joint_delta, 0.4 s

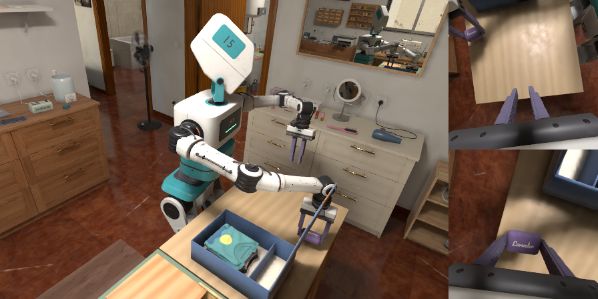R joints 83 9 -95 49 -91 81 -51, 596 -97 51, 0 0 -100, -100 -2 0, 83. L joints 85 58 -73 116 96 -92 -40, 419 205 201, 6 -19 -98, -99 14 -9, 29. Torso joints 352. Base. Camera 625 -1032 924, -38 78 -50, 88 47 6

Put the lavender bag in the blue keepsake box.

R522515507541507522524499 B500500500
